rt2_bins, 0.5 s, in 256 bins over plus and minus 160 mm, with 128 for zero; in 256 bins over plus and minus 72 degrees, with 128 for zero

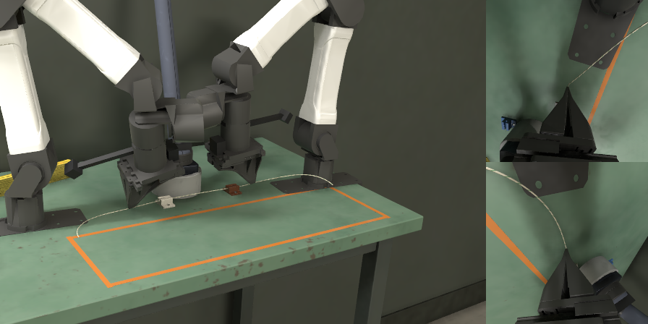R 69 -116 835, -38 22 -90, -92 -9 37, 0. L 44 150 842, -14 12 -98, 99 9 -13, 0. Camera 1107 -465 1305, -83 46 -33, 47 88 6

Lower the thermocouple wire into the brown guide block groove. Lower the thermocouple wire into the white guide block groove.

0 121 127 132 128 133 128 153 128 129 127 129 128 128 153
